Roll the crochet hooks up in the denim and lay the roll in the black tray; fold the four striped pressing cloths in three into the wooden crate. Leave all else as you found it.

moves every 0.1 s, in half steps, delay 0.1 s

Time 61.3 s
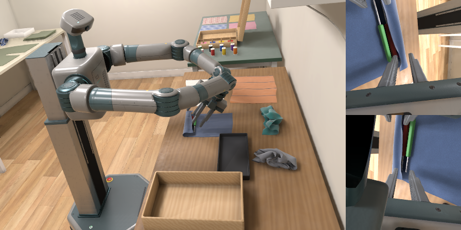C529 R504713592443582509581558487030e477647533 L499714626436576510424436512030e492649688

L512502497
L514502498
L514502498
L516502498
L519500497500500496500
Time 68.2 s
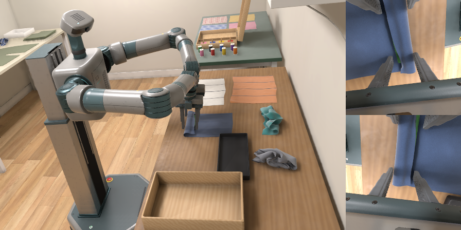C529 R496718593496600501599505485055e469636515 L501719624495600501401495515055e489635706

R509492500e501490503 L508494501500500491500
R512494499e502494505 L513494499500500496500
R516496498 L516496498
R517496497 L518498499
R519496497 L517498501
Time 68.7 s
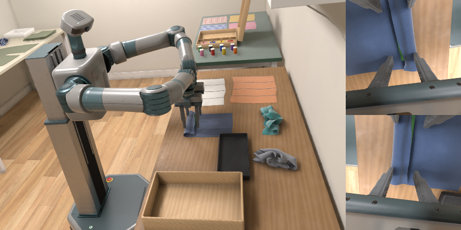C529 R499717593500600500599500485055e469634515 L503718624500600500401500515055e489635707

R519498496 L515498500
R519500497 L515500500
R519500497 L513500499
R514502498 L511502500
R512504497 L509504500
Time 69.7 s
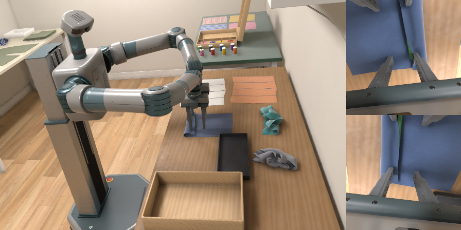C529 R506719592500600500599500485055e470637516 L509720624500600500401500515055e489637705

R512504499 L512502497
R514502498 L514502498
R517500497 L514500498
R519500497 L519500497e502500490
R519498497500500500496 L519500496500500500496
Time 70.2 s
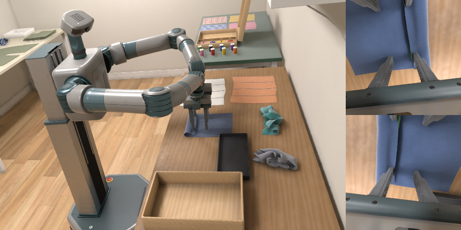C529 R509720591500600500599500485055e471637517 L513720624500600500401500515055e490637704

R521496496 L524498495
R524492495501500498497 L524494495501500498496
R528488495 L528488495
R530484496500500500496 L531484494499500497497
R533480495 L536480494
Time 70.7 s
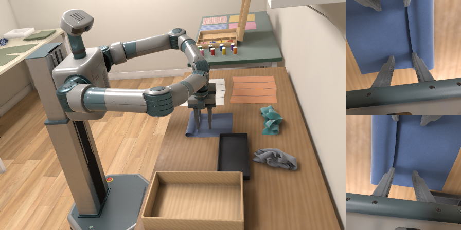C529 R515719590500600500599500485043e471637519 L519719623500600500401500515044e490637701

R533478495500500500496 L537478495500500500496
R536478494 L540478494
R538478493499500497496 L540480494500500500496
R538482493e508492521 L540484494
R538488493 L540488494
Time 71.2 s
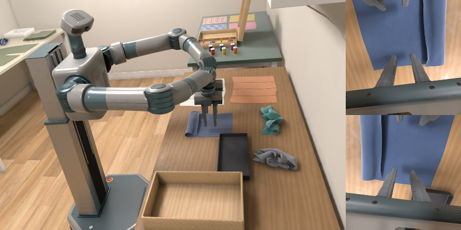C529 R522715589500600500599500485036e472636521 L527716621500600500401500515036e491636698

R541496492 L543494493e503504469
R545500492500500500500 L548500491e504506462
R551506490 L552506491e504510456
R553510489 L553510489
R553512489 L552512491
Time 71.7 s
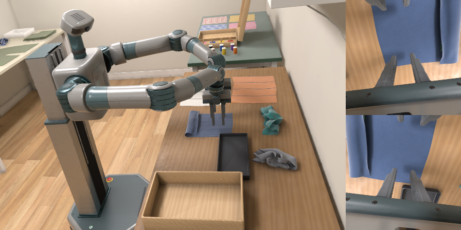C529 R533715587499600500599501485036e475637528 L538715620499600500401499515036e492637689

R550512492501500498496 L548512491501500498496
R538510493 L536510492
R527508494 L525508494
L513502495
hold
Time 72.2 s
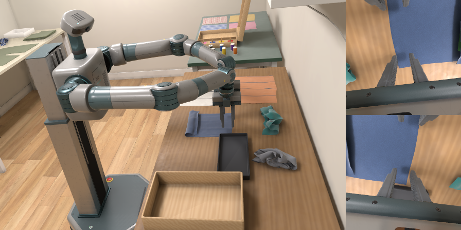C529 R543718586500600501599500485032e476640533 L547718618499600500401499515032e492640682

hold
hold
hold
L499498502
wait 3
R488494501 L488496503
R476492505 L474492504
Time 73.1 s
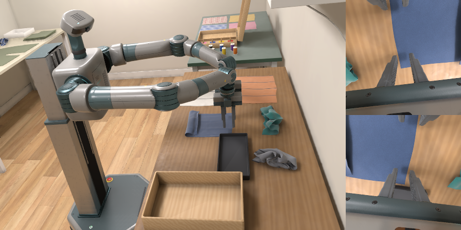C529 R543718586500600500599500485032e476640532 L548718618500600500401500515032e492640682

R459488508e495490482 L457486507
R442484512e492486474 L442482507
R431482513e488482468 L431482508
R424482514e486484467 L423484510e497480542
R426484513 L425486510
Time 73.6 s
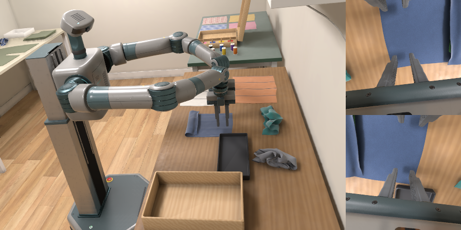C529 R533715587501600500599499485032e474636525 L537715619501600500401501515032e492637692

R431488513 L430488510
R437494514499500502500 L437494509
R444496512 L443496510
R446498513 L446498509
R449500512 L447500507
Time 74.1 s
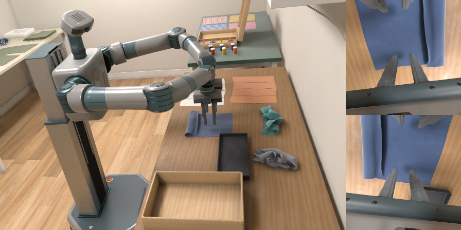C529 R519714590501600500599499485032e471634520 L523714621501600500401501515032e490634699

R451500511 L451500507
R457502509e495496491 L456500505
R466502507 L465502504e499498508
R476504505 L474504504
R486506502 L486506502
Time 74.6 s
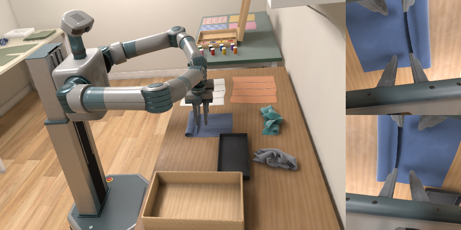C529 R510714592501600500599499485032e470633518 L514714622500600500401500515032e490633702

R493510501 L495510502
R497514501 L497514501
R499518502 L500516500
R499520502 L498518499
R497518501 L498520499
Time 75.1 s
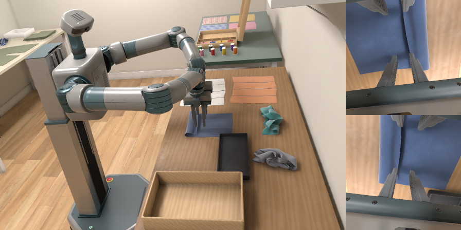C529 R509717592500600500599500485032e471635518 L513717622500600500401500515032e490635702

R497518501 L497520501
R496518500 L497518501
R496518500 L497516501
R496516500 L495518502
R496514500 L495520502
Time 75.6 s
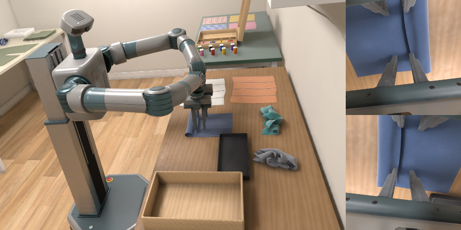C529 R508722592500600500599500485032e471638518 L513721622500600500401500515032e490637702

R497510501 L495522502
R497506501
hold
hold
hold
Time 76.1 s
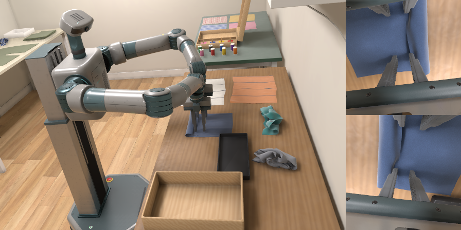C529 R508723592500600500599500485032e471639518 L513721622499600500401499515032e490638702

hold
hold
L497516501
L497508501
L497500501
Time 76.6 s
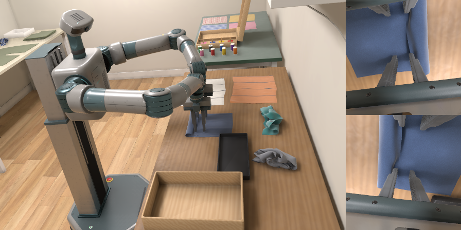C529 R508723592500600500599500485032e471639518 L513721622499600500401499515032e490638702

L499494502
L502494501
L504496500
L505498498
L505500498
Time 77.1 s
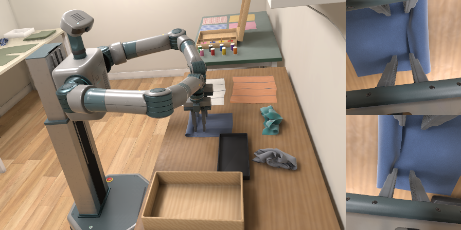C529 R508724592500600500599500485032e471639518 L514720622500600500401500515032e490637702

L503504499
L500508500
L499512502
L497514501e501508498
L497512501e501506498
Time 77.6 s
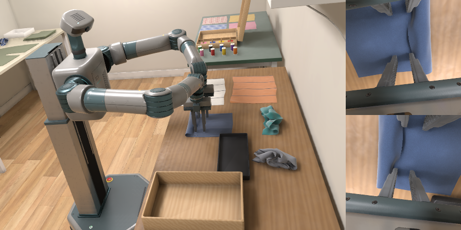C529 R508724592500600500599500485032e471639518 L514722622500600500401500515032e490638702

L497510501e501506498
L496506500e500506500
L496502500e500506500
L494498499e499504502
L495498502
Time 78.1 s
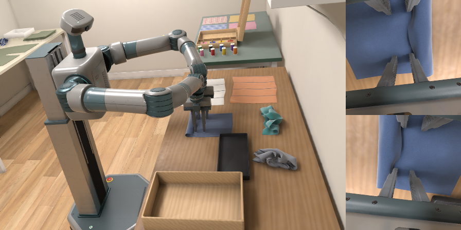C529 R508724592500600500599500485032e471638518 L514724622500600500401500515032e490639701

hold
L497498501
hold
hold
hold
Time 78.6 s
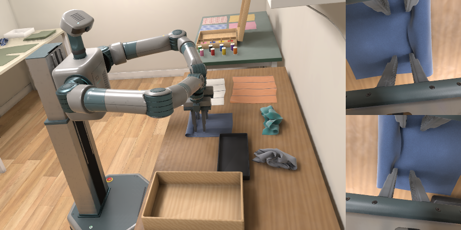C529 R508724592500600500599500485032e471639518 L514724622500600500401500515032e490639702

R500496500 L500496500
R502492501 L500494500
R504486500 L503488499
R507480499 L504486500
R510478498 L509484500
R512480497 L512484499
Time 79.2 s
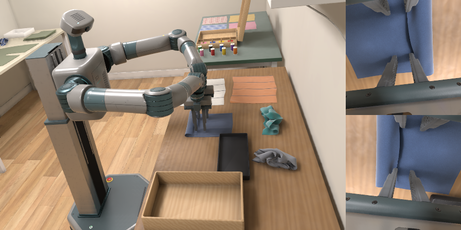C529 R509721592500600500599500485032e471637518 L515722622500600500401500515032e490638701

R517484497 L519484497
R524488495 L524486495
R533490495 L530488496
R541492492 L537488495
R547492488 L544490495e503500479
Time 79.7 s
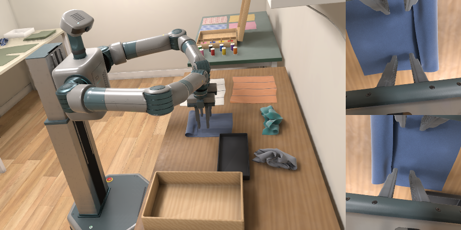C529 R515719591500600500599500485032e472637520 L520719621500600500401500515032e491637699

R552492486 L548490495e503500473
R554494487 L551492494e502500470
R552496491e509504524 L551494494
R552498491 L551496494
R552498491 L553500495
